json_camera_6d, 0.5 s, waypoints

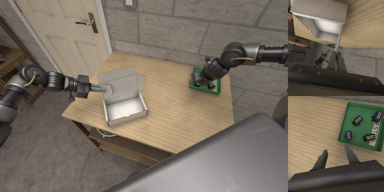R 303 -82 764, -6 18 98, 99 -10 8, 54. L -211 -35 668, 84 11 54, -27 -77 58, 5. Base. Head -24 53. Camera 666, 0 -61 -80
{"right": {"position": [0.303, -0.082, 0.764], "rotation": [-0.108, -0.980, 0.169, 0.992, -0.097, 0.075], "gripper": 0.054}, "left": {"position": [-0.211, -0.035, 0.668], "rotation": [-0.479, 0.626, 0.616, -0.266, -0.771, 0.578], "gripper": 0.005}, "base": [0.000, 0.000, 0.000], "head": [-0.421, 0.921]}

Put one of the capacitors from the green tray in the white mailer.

{"right": {"position": [0.378, -0.096, 0.776], "rotation": [-0.035, -0.978, 0.208, 0.999, -0.032, 0.020], "gripper": 0.054}, "left": {"position": [-0.211, -0.032, 0.672], "rotation": [-0.485, 0.632, 0.605, -0.266, -0.765, 0.586], "gripper": 0.000}, "base": [0.000, 0.000, 0.000], "head": [-0.420, 0.921]}
